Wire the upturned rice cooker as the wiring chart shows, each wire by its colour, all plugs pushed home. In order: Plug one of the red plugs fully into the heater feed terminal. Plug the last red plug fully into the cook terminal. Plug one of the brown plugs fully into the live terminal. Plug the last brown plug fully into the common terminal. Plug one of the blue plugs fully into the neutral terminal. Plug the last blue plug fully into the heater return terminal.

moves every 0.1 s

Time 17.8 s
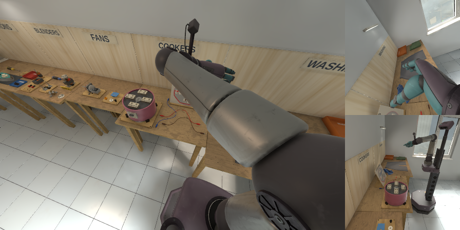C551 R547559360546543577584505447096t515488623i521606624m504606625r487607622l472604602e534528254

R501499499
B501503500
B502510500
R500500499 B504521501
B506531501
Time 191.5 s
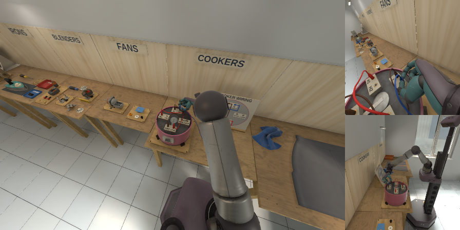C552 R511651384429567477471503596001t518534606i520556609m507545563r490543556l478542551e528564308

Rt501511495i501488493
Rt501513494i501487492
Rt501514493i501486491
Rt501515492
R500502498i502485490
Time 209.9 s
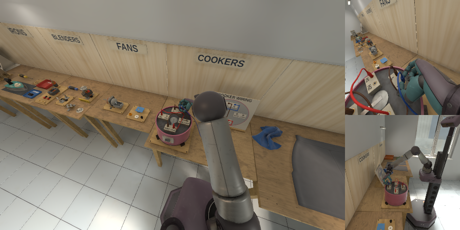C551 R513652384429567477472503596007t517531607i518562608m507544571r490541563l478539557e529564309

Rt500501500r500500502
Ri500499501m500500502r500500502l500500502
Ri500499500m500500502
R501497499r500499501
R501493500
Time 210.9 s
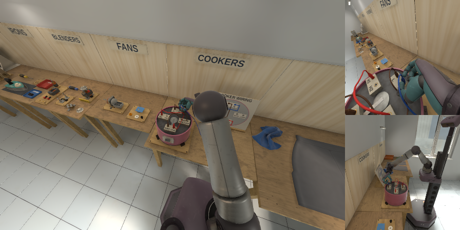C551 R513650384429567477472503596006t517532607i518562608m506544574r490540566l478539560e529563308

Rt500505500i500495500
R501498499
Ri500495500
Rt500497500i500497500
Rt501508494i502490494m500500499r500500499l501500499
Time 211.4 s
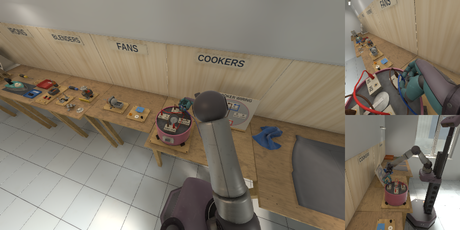C551 R513650384429567477472503596001t517535607i518558609m506544574r490540566l478539560e529562308

Rt503519487i505481486m500500497r500500497l501500497
Rt504527480i506476479
Ri506475480m500500497r500500497
Rt504527481m500500497r500500497l500500498
Rm500500497l500500498
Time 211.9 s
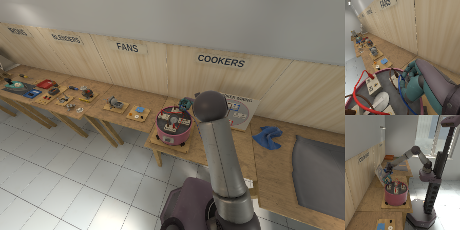C551 R513650384429567478472503596000t517536606i519557609m506544570r490540562l479539556e529562308

R500499498t504527480i506473478m500500497r500500497l500500498
Rm500500497r500500497l501501498
R500500498
R500501498t505527479m500500497r500501498l500501498
R499502497
R499503497
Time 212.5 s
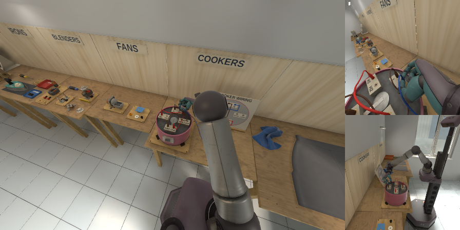C551 R513650384429567478472503596000t517537606i519558609m506544565r491540558l479541553e529562308

R499504496m500501498r499501499l500501498
R499505497
R500506497
R500506497r500501499
hold
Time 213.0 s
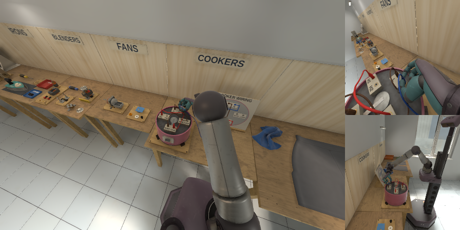C551 R513650384429566478472502596000t519538606i519558609m506545563r490541557l478542551e529563308

R502504497
hold
hold
R503504497
R503505496t503525482r500501499
R503506496
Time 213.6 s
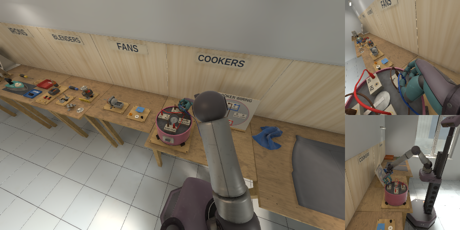C551 R513651384428566478472502596000t519539605i519558609m506545563r490542556l478542551e529563308

R503507496
R504508496
hold
R504507497
hold
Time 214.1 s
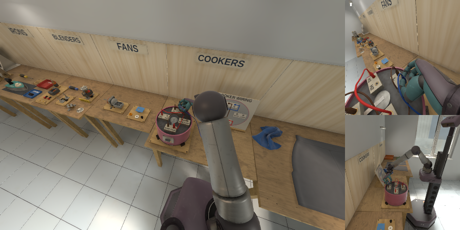C552 R511653383429566477471502596000t519539604i519558609m506545563r490543556l478542551e529565308

hold
R504507497
R504508496
R504509496
R504510496
hold
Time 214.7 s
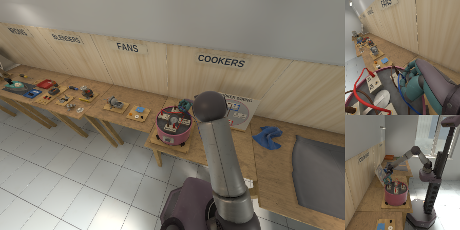C551 R513652383428566478472502596000t519539604i519558609m506545563r490543556l478542551e530563309

hold
hold
R504504497t503523483
R504502497t502516490i504479485m500500503r500499502l500499501
R504500497t500501498i501495495m500499506r500499504l501498505
R505499497499501499500t499489502i499507499m500499510r500498508l501497506
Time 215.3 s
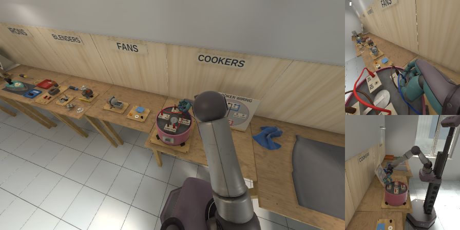C551 R513652383429566478472502596000t518539604i519558609m506544565r490542557l478541552e530563308

R508497498500502496500t499487503i498509499m500499508r500499505l500498507
R512496500500503493500t499486503i498509499m500500506
R517495503501504488500t499493501r500500502
R521496505501505483500i500501500
R526496505502506480500t500501500r500500502
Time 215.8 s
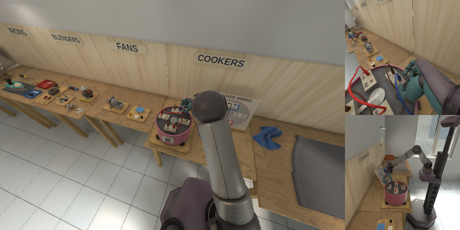C551 R518651384436574480476505597016t517525607i517569607m506544574r490541564l478539559e527560305

R528497502502506478500r500500502
R530499498502507478500t500502500i500499500
R530500495501507477500l501500501
R530501491501507477500e477494483
R529501488501506477500e476495483
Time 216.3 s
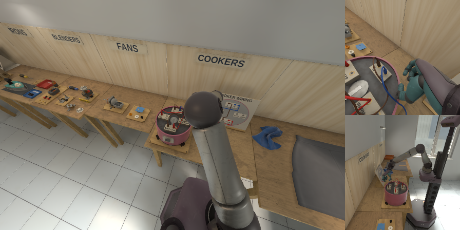C551 R531652384461591487488509599014t517527607i517567607m506544574r490541566l479539560e520556299

R529502484502506477500
R529503480502506477500
R529505476502507478500
R529505473502507478500
R528507471501507478500
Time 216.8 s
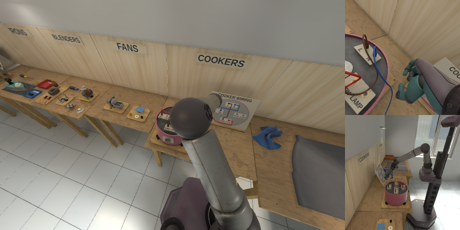C551 R544654376490599492500508600014t517527607i517567607m506544574r490541566l479539560e511554291

R528508468501506477500
R527509465501506477500
R527510462501506477500
R526512460501506478500
R525514459501506479500
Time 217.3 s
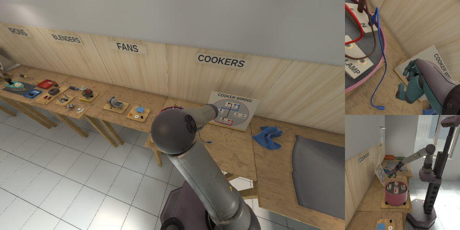C551 R557658363522597493511505599014t517527607i517567607m506544574r490541566l479539560e501554282

R523516460501506480500
R521518461501506481500e499496493
R519520463501506482500e522483501
R517522465501505483500e526485508
R514525471501504484500e511501514
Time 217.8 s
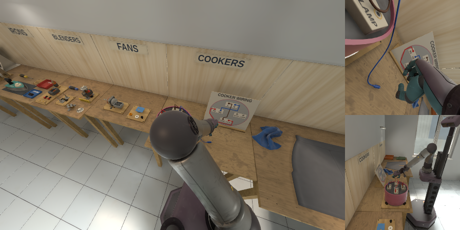C552 R563668346546588491521499598014t517527607i517567607m506544574r490541566l479539560e501554279

R510527476501504485500
R506525484501503488500
R504519490501502492500
R502512495500501495500
R502506497500501498500
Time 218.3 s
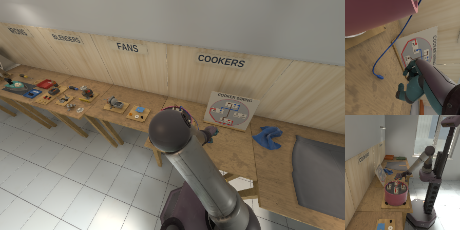C551 R569674341559580490524494597014t517527607i517567607m506544574r490541566l479539560e500558286

hold
hold
hold
R500507500500497499500
R500516500500493498500
R500526501500489497500
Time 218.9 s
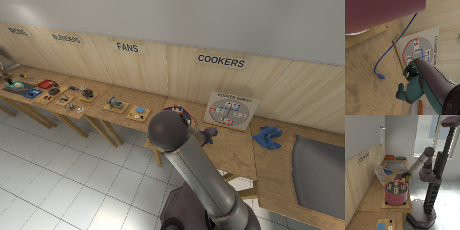C552 R568679341561579492520494598014t517527607i517567607m506544574r490541566l479539560e499563287

R500531501500487496500
R500534502499485496500e508526532
R499535502499485496500
R499532501499486497500e512527530
R499528500500488498500e517522528
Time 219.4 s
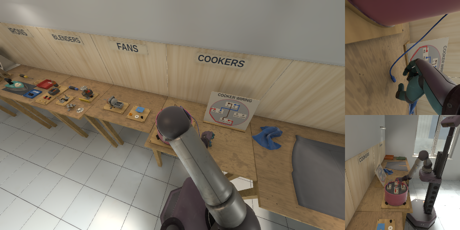C551 R569690342566575503502495600014t517527607i517567607m506544574r490541566l479539560e503571300

R500522500e515517522
R501516499t500504500i500495501
R501510499
R500505499i501495500
R500502499t501502500i501494500
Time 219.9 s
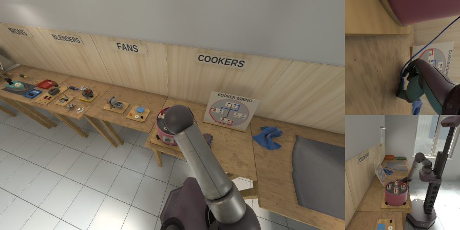C551 R569697343566574507495495600008t517530607i518563608m506544574r490541566l479539560e507576307

R500501499t501502500i501494500
Rt501502500i501495500
Rt501503500i501494500
Rt500503500i500494500
Rt500504500i500494499
